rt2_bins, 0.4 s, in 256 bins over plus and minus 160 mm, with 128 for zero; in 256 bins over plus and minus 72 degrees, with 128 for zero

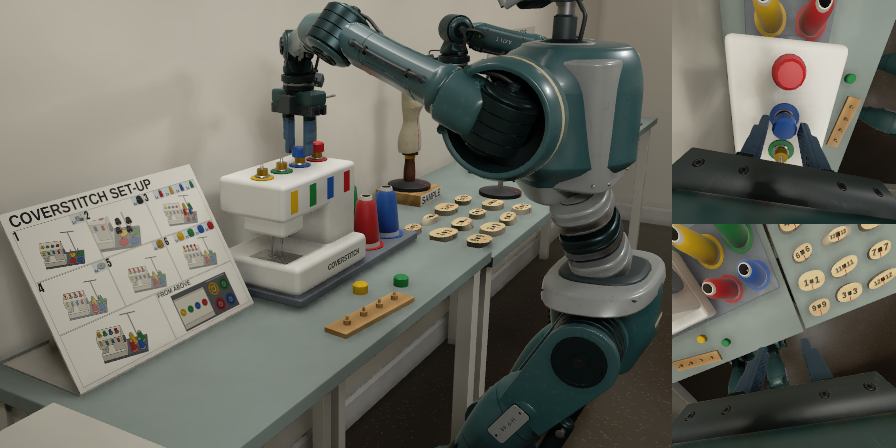R 361 -323 299, 1 0 -100, -18 -98 0, 46. L 559 -3 277, 0 0 -100, -99 14 0, 40. Base. Camera -335 1295 599, 50 -81 -30, -85 -53 0

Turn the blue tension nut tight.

0 128 128 128 128 128 128 149 128 128 128 128 128 170 163 128 128 128
